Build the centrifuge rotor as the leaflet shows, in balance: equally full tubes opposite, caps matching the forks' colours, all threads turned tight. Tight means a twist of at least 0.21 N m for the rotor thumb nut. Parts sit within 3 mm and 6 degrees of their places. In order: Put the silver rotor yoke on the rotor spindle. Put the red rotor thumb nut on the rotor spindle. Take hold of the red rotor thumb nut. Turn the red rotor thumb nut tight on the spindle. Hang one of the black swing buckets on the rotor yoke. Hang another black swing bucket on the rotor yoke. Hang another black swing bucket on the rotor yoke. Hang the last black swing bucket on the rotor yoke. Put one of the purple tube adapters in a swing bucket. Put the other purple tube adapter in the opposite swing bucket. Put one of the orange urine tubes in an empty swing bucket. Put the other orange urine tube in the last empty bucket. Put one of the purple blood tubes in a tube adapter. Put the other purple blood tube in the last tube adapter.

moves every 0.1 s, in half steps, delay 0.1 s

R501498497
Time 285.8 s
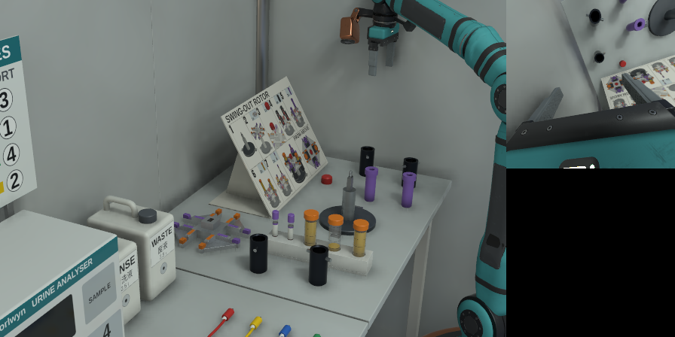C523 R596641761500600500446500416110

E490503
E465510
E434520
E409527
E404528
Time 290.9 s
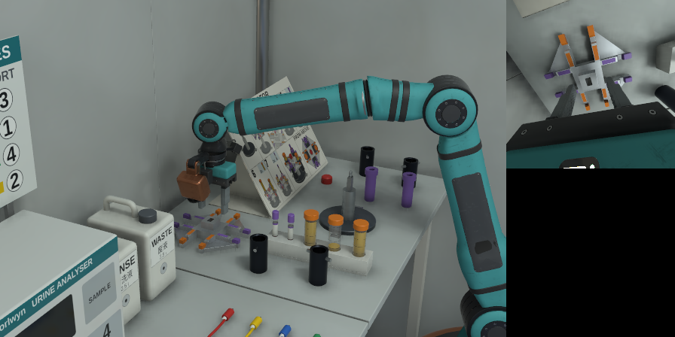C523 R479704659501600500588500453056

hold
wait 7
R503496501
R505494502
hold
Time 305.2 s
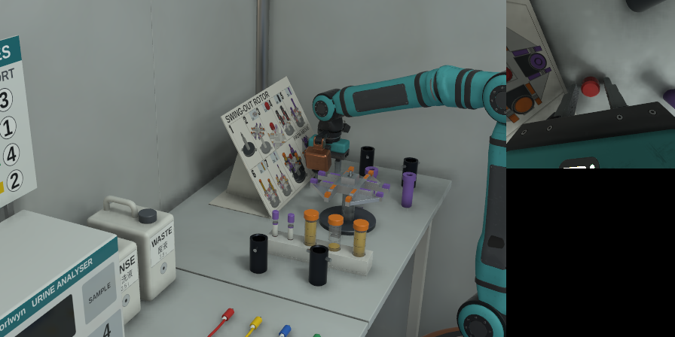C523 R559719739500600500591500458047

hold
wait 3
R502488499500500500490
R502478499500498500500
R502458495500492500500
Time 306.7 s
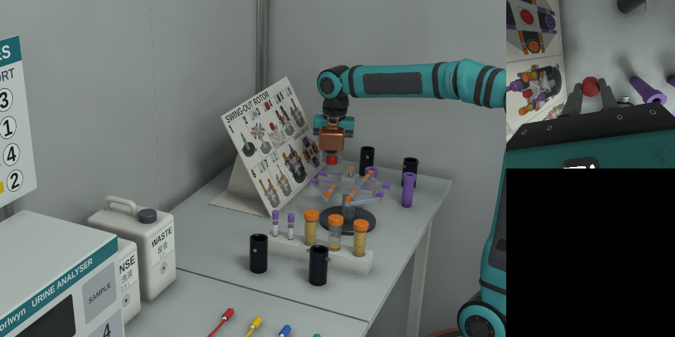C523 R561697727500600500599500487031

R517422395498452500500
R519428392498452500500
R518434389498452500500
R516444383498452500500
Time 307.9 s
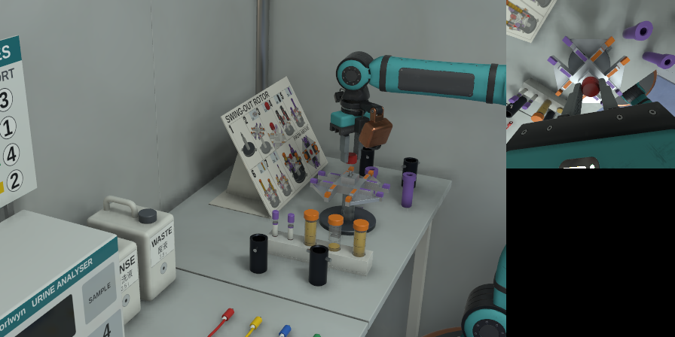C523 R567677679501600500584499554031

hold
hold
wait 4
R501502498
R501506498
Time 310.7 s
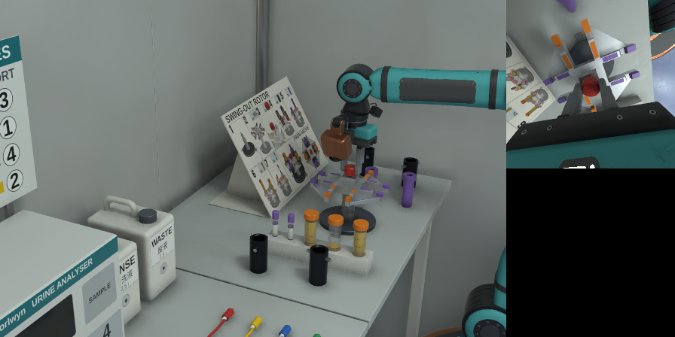C523 R567684677500600500576500435031

R501500498500640503500
R501500498499640502500
R502500499500642500500
R502500498500642500500
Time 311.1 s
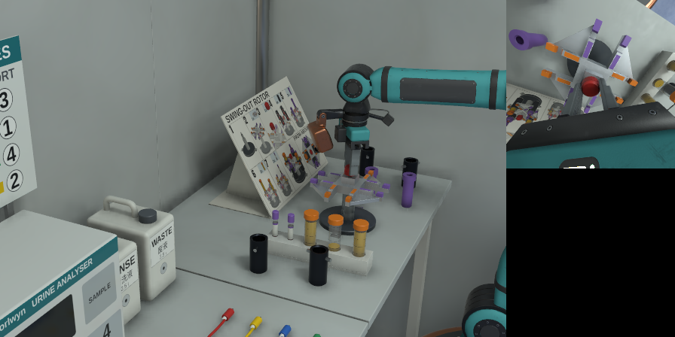C523 R567684677500600500509500400031

R502500498500642500500
R501500497500640500500
R502500499500640500500
R502500499500640500500
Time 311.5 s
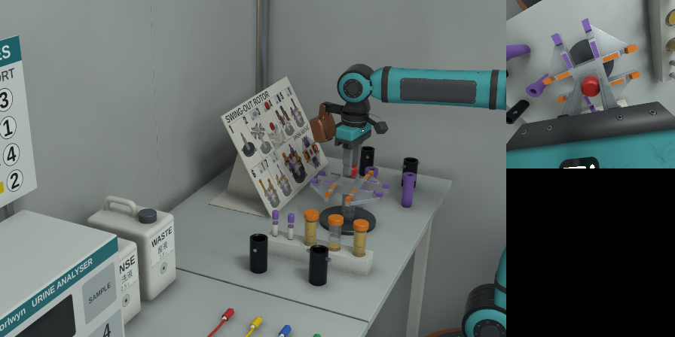C523 R567684677500600500436500423031

R501500498500640500500
R501500498500640500500
R502500499500640500500
R502500498500640500500
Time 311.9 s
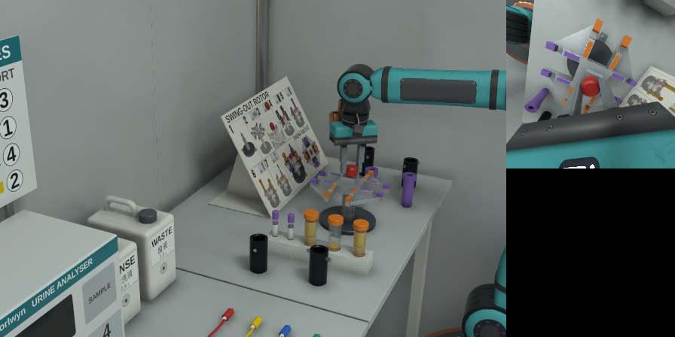C523 R567684677500600500401500490031

R502500498500640500500
R501500498500642500500
R501500497500642500500
R502500499500642500500
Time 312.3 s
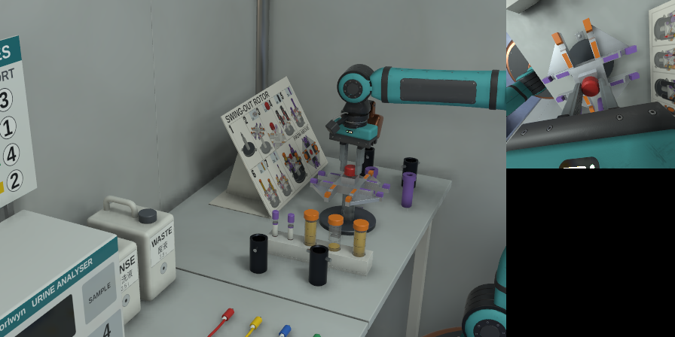C523 R567684677500600500422500562031

R501500498500640500500
R501500498500632500500
R501500498500596500500
R502500498500556500500
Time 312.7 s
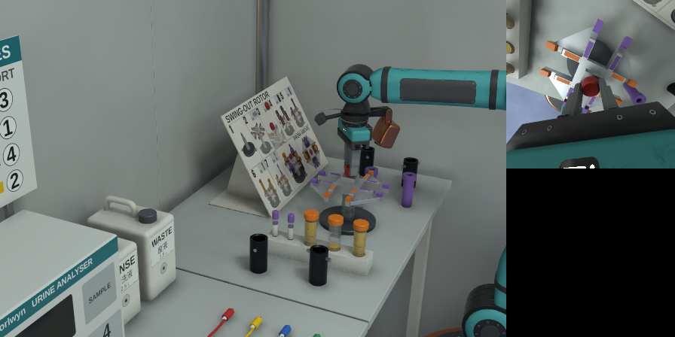C523 R567684677500600500479500598031

hold
hold
hold
hold
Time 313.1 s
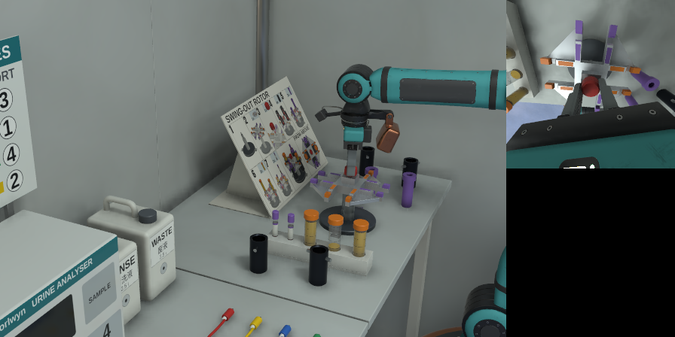C523 R567684677500600500512500599031

R502500498500452500511
R502500498500406500500
R502498498500368500500
R502498498500354500500
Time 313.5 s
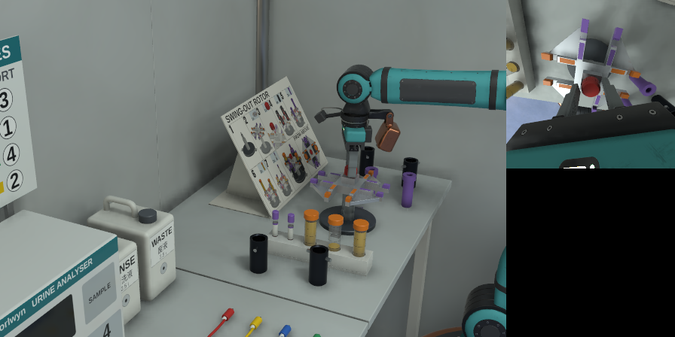C523 R567684677500600500494500600042

R502496499500352500500
R501498498500350500500
R501498498500350500500
R502498499500350500500
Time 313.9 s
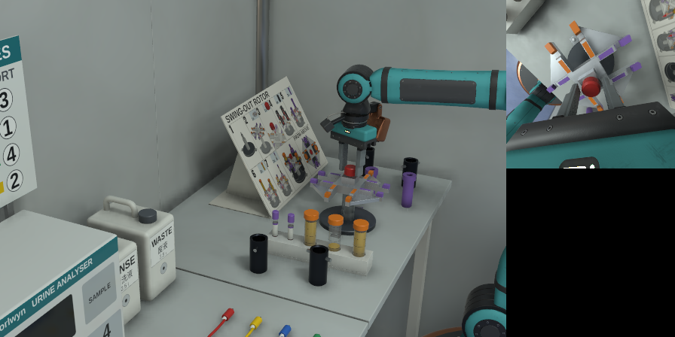C523 R567684677500600500424500564042

R502498499500350500500
R502498499501350502500
R502498500500350502500
R502498500500350502500
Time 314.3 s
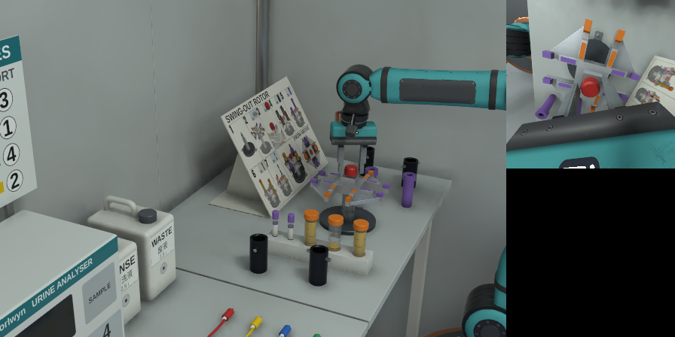C523 R567684676500600500401500487042

R503496499502350501500
R501496498502350501500
R501498499500350500500
R502498499500350500500
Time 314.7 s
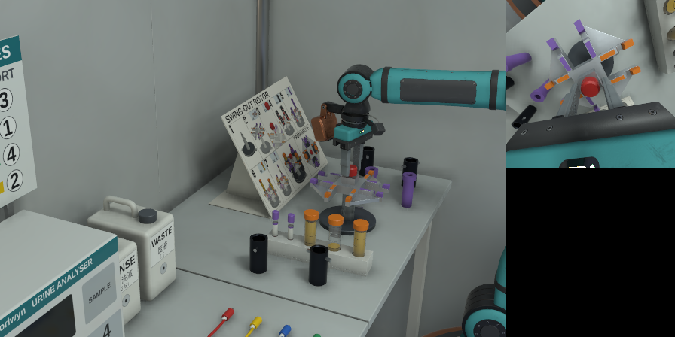C523 R567684676500600500443500418042

R502498499500350500500
R502498500500350500500
R502498500500352500500
R502498500500352500500
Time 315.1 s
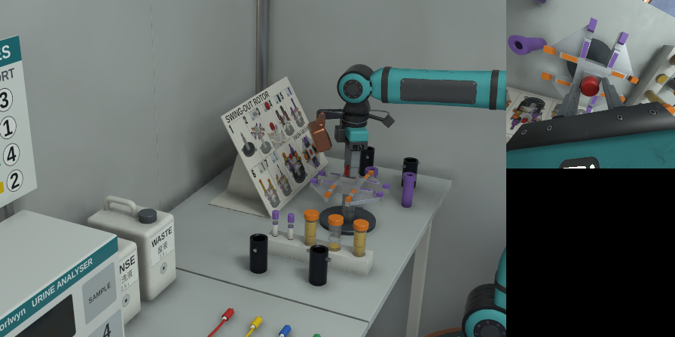C523 R567684676500600500522500402042

R503498499500350500500
R503498500500350500500
R501498499500350500500
R502498499500350500500
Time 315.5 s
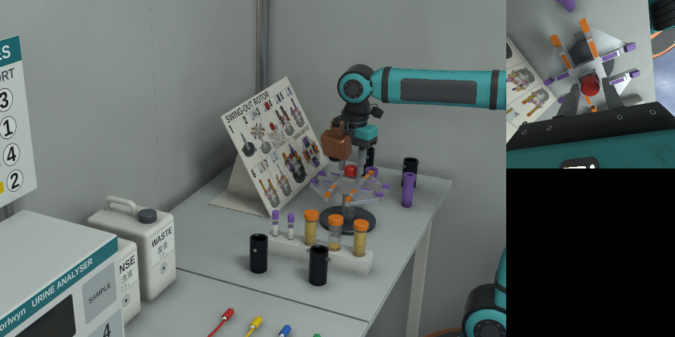C523 R567684676499600500587501450042

R502498499500350500500
R502498500500350500500
R502498500500350498500
R500496500501358498496
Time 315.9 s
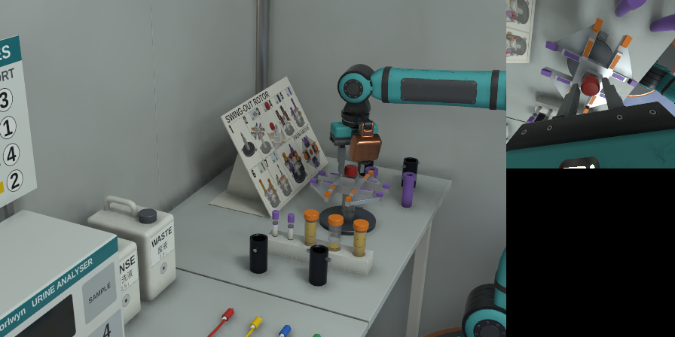C523 R567684677499600500595501530042

R501498498501396498500
R501498498500444500486
R502498499500500500500
R500498497500540500500
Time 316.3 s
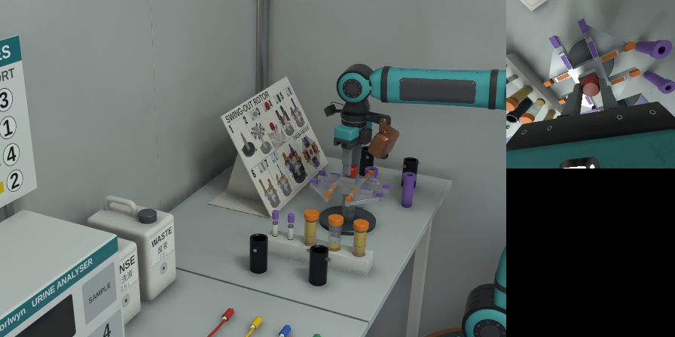C523 R567684677500600500559500581031

R500498497500564500500
R502498499500578500500
R501498499500598500490
R501498498500622500500
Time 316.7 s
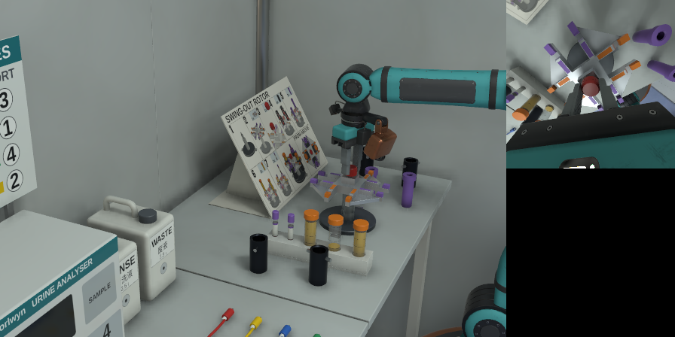C523 R567684677500600500577500563031

R501498498500638500500
R501498498500646500500
R500498498500648500500
R502498498500650500500
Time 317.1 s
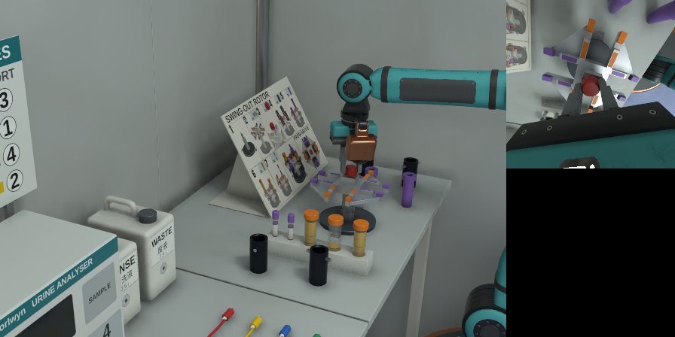C523 R567684677500600500600500498031

R502498498500650500500
R501498497500650500500
R500498497500650500500
R501498499500650500500
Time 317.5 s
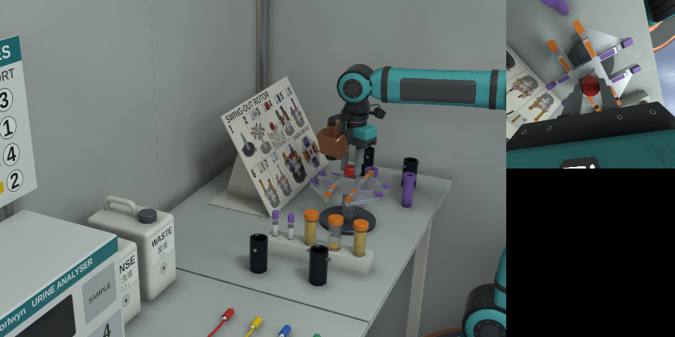C523 R567684677500600500566500425031

R501498498500650500500
R501498498500650500500
R502498498500650500500
R502498498500650500500
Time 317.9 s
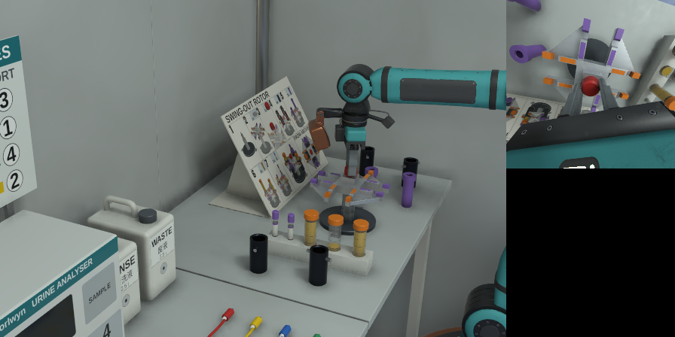C523 R567684677500600500500500400031

R501498497500650500500
R501498497500650500500
R500498497500650500500
R501498498500650500500
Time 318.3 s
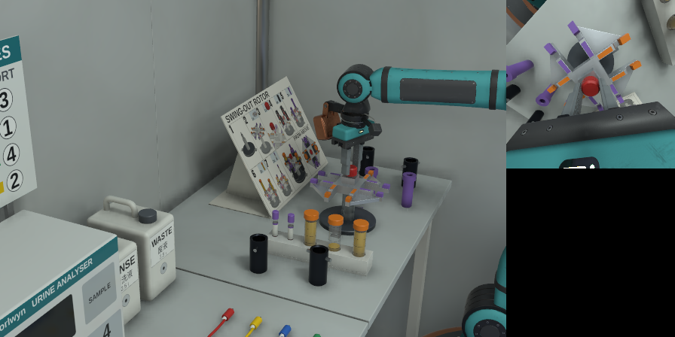C523 R567684677500600500420500440031

R501498498500650500500
R500498498500650500500
R502498498500650500500
R502498498500650500500
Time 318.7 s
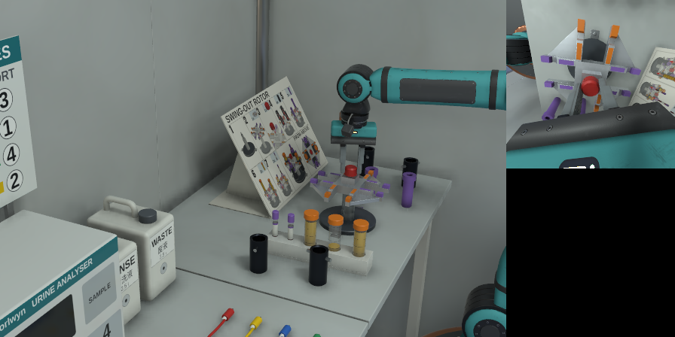C523 R567684677500600500400500509031

R501498497500650500500
R501498497500648500500
R501498499500648500500
R501498498500642500500
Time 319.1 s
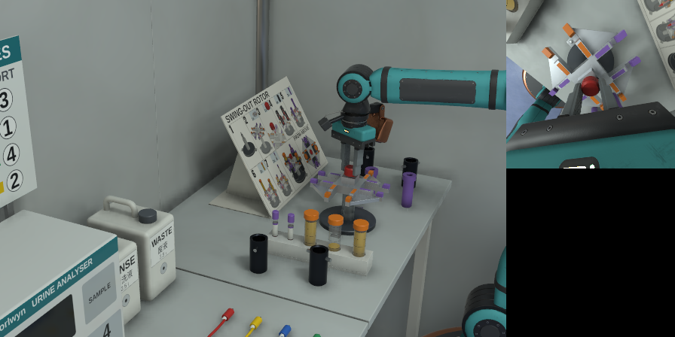C523 R567684677500600500448500585031

R501498498500604500500
R500498498500560500500
hold
hold
